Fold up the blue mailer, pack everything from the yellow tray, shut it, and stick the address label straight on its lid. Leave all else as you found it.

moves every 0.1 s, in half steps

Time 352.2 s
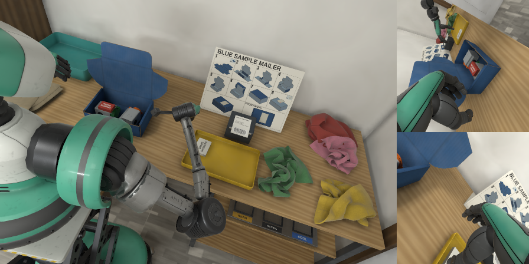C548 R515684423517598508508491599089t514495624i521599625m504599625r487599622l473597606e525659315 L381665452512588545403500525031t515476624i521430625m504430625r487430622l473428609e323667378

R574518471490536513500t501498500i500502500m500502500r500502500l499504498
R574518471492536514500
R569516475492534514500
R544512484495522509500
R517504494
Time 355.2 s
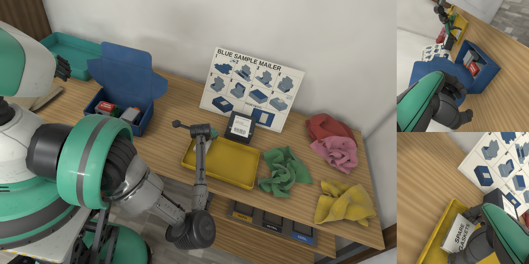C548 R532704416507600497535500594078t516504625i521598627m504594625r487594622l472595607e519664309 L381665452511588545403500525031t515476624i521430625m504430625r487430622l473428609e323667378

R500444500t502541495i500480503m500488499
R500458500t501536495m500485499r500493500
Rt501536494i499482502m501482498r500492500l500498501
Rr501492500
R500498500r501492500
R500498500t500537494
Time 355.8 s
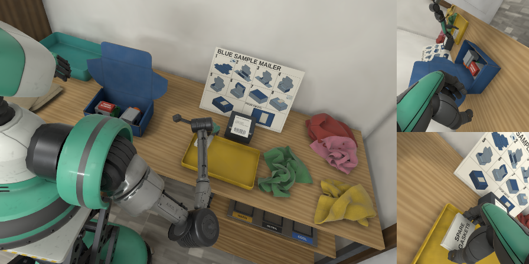C548 R533698416507600497535500594073t517506625i520595627m504594625r487593621l472593608e521662309 L381665452511588545403500525031t515476624i521430625m504430625r487430622l473428609e323667378

hold
R500492500
R500456500500498500500t499537493r500492500
R494418503e526474515
R470408513500496500500
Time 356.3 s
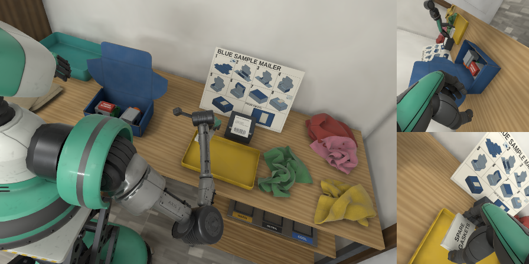C548 R532687416507600498535500594073t517506625i520595627m504593625r487592621l472593608e523660311 L381665452511588545403500525031t515476624i521430625m504430625r487430622l473428609e323667378

R442424525500494500500
R418454534500492500500
R404480539500492500500t498538494m501485499
R396496542499494502500
R393498542499494502500
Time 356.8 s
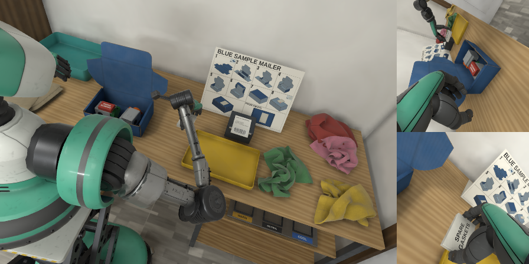C548 R510679425507600497529501596073t516506625i520595627m504593625r487593621l472593608e525659325 L381665452511588545403500524031t515476624i521430625m504430625r487430622l473428609e323667378

R396500542502494501500
R396500542502492501500
R394500541502492501500
R395500539502492501500
R394500536501494503500
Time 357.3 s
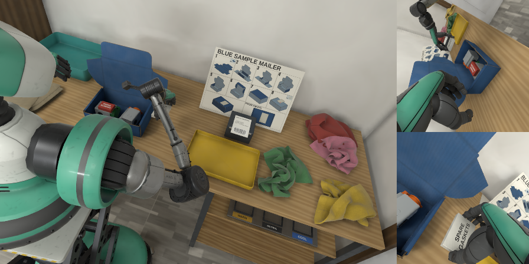C548 R483680435508600498523500597073t516506625i520594627m504593625r487592621l472593608e516666344 L381665452511588545403500524031t515476624i521430625m504430625r487430622l473428609e323667378

R393500533499494502500t498538494i500485502r501492501
R392498532500494500500
R394500532500494500500
R402512534502494501500
R417524533
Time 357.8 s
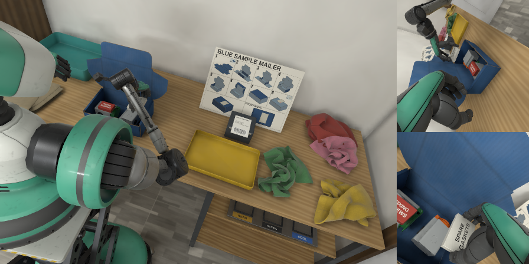C548 R457681444508600498519500598073t514506625i521595627m504593625r487593622l472593608e500669360 L381665452511588545403500524031t515476624i521430625m504430625r487430622l473428609e323667378

R449522521
R481508510502498501500
hold
hold
Rt501538493i500485501r500493500
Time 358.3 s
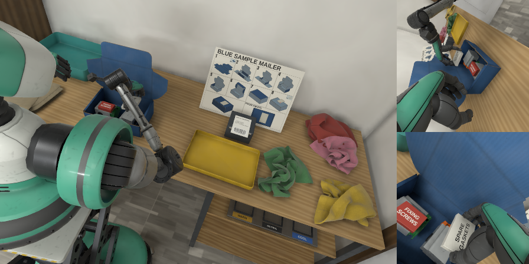C548 R453683446507600499518500598073t514506625i521595627m504593625r487593622l472593608e495669363 L381665452511588545403500525031t515476624i521430625m504430625r487430622l473428609e323667378

hold
R500506500
R500536500
R501564498
R501562498
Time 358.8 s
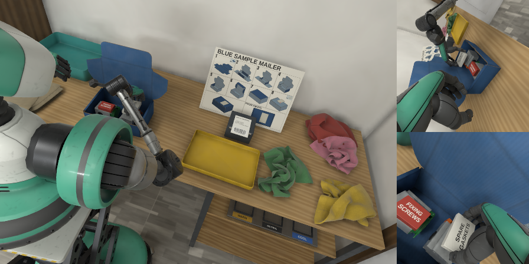C548 R453692446507600499518500598073t514506625i521594627m504593625r487593622l472593608e495671360 L381665452511588545403500525031t515476624i521430625m504430625r487430622l473428609e323667378

R498538499t501529497i500490501m501488499r500494500
R498516499500500500500t500510500i500497501m500496500r500498500
Rt500499500i500501500m500501500r500501500
Rt499499500m500501500r500501500l500501499
R500500500t499499500i500501500m500502500r500502500l500502499
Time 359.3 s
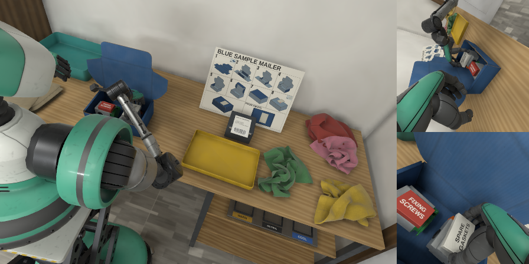C548 R453695446507600499518500598078t515502625i521596627m504595625r487595622l472592608e495672358 L381665452511588545403500525031t515476624i521430625m504430625r487430622l473428609e323667378

Rt500499500i500502500m500502500r500503500l500504499
Rt500495500i500504499m500505500r500506500l500507497
Rt500490499i500506498l499507497
Rt500492500i500507498
Rt500497500l500502499
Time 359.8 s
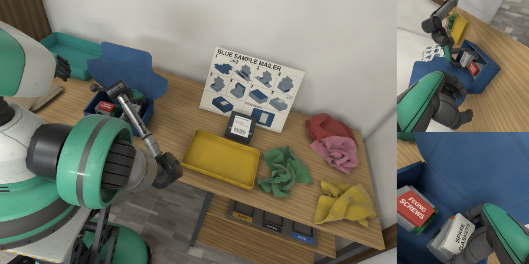C548 R453695446507600499518500598093t514493624i521601626m504600625r487601622l472599605e495672358 L381665452511588545403500525031t515476624i521430625m504430625r487430622l473428609e323667378

R500492500
R500452500
R500412500501498498500t501502500i500497501m500498500r500498500l500499501
R498410499505488491500i500495501
R497434501512478484500t500503500m500497500r500497500l500498501
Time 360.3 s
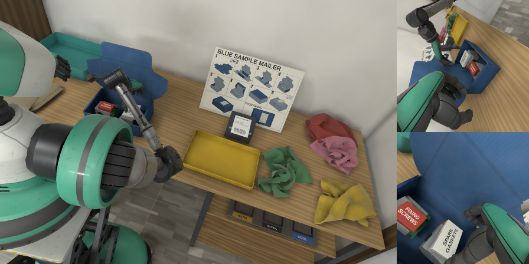C548 R452681446511599502512497599089t515495624i521600626m504598625r487599622l472599605e495669363 L381665452511588545403500525031t515476624i521430625m504430625r487430622l473428609e323667378

R497450501516470479500i500496500
R498454503516468479500t500504500i500496500m500496500r500496500l500498501 L506502497t500498500i500502500m500503500r500503500l500503500
R496456507515468478500i500496500m500497500l500498501 L530514487498498499500t500496500i500504500m500505500r500505500l500504500
R495458509516468479500t500504500i500499500m500499500r500496500l500497501 L560528476497498501500t500496500i500507500m500505500r500505500l500505500
R494460510517468478500t500517501i500493501m500495500 L575536469496496500500t500496500i500504500m500505500r500505500l500505500
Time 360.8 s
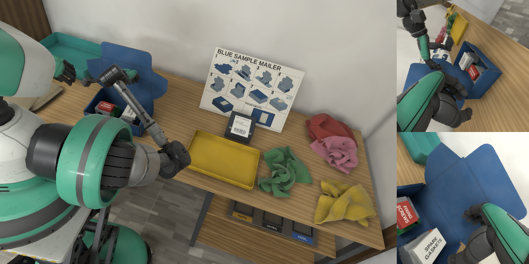C548 R452669449526594521483483597079t515501625i521595626m504595625r487594621l473595607e501665365 L389669449511589544403500524022t515472624i521435625m504435625r487435622l472433609e325669377

R496460511517468478500t500503500i500497500m500496500r500497500l500498501 L580536470496496500500t500496500i500504500m500505500r500505500l500505500
R498458512516468479500l500498501 L578536469496498500500t500496500i500504500m500505500r500505500l500504500
R495460513516468479500t500496499i500500499m500497500r500496500l500496502e529472503 L574540471497498501500t500496500i500504500m500506500r500505500l500504500
R497460514516468479500i500498499e529472503 L556556479497498501500t500496500i500505500m500506500r500505500l500504500
R498460512516468479500t500503500i500497500m500496500r500496500l500496501 L536566486t500496500i500505500m500506500r500505500l500504500
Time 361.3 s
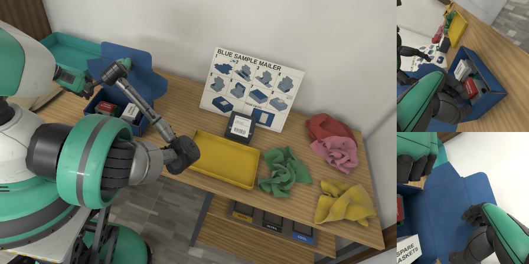C548 R452658453535584542453477585069t515505624i521590625m504589625r487589621l473590609e507658366 L406681443509591542402500521009t516466624i521441625m504444626r487443622l472440609e332673375

R498462512516468479500i500499500m500499500 L516548493t499496500i500505500m500506500r500505500l500504500
R497460514517468478500t500511500i500495500m500497500r500496500l500498500 L504518498t499496500i500505500r500505500l500504500
R497460514517468478500t500501500i500498500r500498500l499502499 Lt500496500i500505500r500504500l500505500
R498460512516468479500t500502500i500495500m500495500r500496500l499501499 Lt500496500i500505500
R498460512516468479500t500504500i500497500m500499500l499501499 Lt500495500i500503500
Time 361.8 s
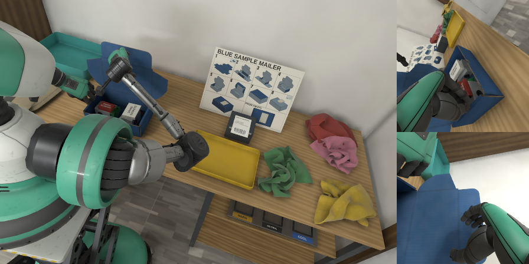C548 R451648457534570563427478565059t515510625i521585625m504584625r487584621l474583611e513652366 L407686442509590542402500521000t515460624i521448626m504449626r487449622l472446609e332675372

R498460512516468479500t501514499i500493500m500497500r500496500l499499499 Lt500497499i500503499m500502499
R499462513516468479500t500502500i500497500m500497500l499503498 Lt502485494i499509496m501505498
R499462513516468479500t500505500i500495500m500496500r500496500l499500498 Lt503476489i499514493m501507496
R501462514517468478500t500513498i500491499m500493499l499500498 Lt505464479i498521489m501509494
R500462516517468478500t499500500i500496500m500496500r500496500l499504498
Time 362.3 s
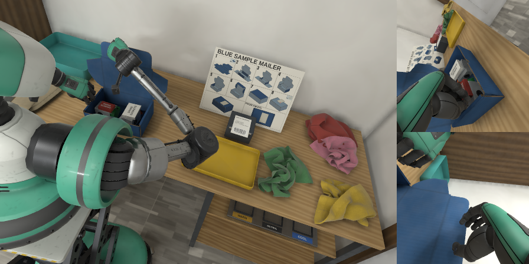C548 R450637462526553581409486539036t515525624i521575625m504577625r487579622l473581610e519645365 L407686442509590542402500521000t514453622i522450625m504451624r487449622l472447609e332675372

R501462519516468479500t500495500r500498500l499499499 Lt506469481i496520490
R500466521516468479500t500494501i500500501m500498501r500497500l500496500 Lt506471482m501509495
R502470529516468479500i500499500
R505478540514470480500m500498500l500497500
R512498567510480487500
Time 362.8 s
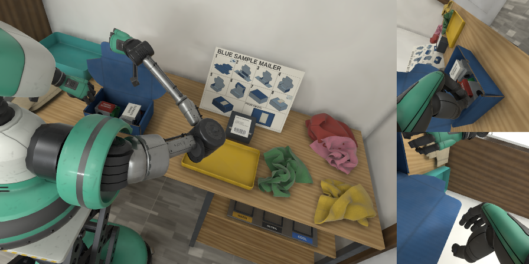C548 R451629470511539592401500512040t515519625i521574625m504575626r487575622l473577609e523636366 L407685442509590542402500521000t515452622i522448626m506451624r487449622l472447609e332675372

R517518588 Li497522489
R511520566
R505508528 L500500500
hold
hold
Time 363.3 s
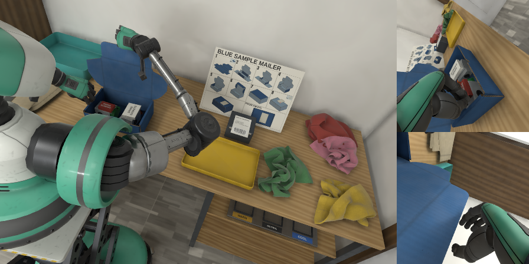C548 R453632481510537592401501511040t515519625i521574625m504575626r487575622l473577609e519636371 L407686442509590542402500521000t515452622i522448626m506451624r487449622l472447609e332675372

hold
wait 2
R498500499
R498500499
hold
hold
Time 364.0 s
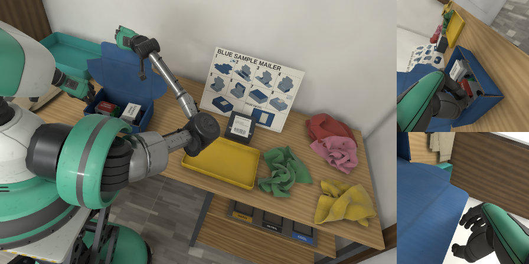C548 R453632481510537592401501511040t515519625i521574625m504575626r487575622l473577609e519636371 L407686442509590542402500521000t515452622i522448626m506451624r487449622l472447609e332675372

R503502499 L500510500
R505504499 L500520500
R504510493 L500526500499500502500
R498514483 L500522500e505508491
R492512454507500500500 L500516500
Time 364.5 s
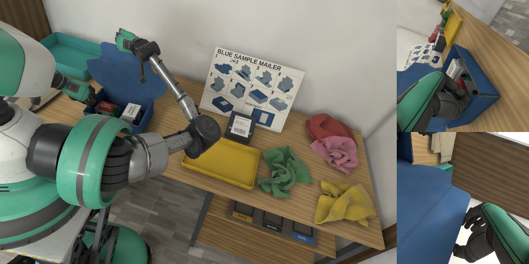C548 R453634478510537592401500511040t515519625i520574625m504575626r487575622l473577609e520637369 L407689442509590542402500521000t515452622i522448626m506451624r487449622l472447609e333676371

R487508426516502500500 L498510499t504475486i497520491m499510496r500504500l500504500
R482516407524502498500i501500500 Lt504480490i498517493m498509497
R483522405530502496500 Lt503485493i498514494m498508497
R486530420532500497500i502499500 Lt502490496i499512495m498506497
R490534441530500496500 Lt503495499i500509497m500503499
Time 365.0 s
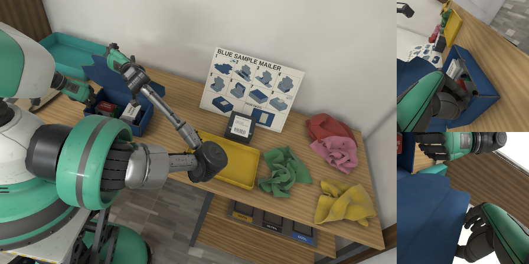C548 R448637457510514598401499511041t515519625i520576625m504575626r487575622l473577609e526647353 L407689442509590542402500521000t514453622i523449626m503452625r487453622l472451609e333676370

R494534467521502496500 Lt502499500i498506498m500502499
R500538488509502496500i503498500 Li498506498
R504544509 Lm501503499
R509554521
R508560518496502495500 Li499506498
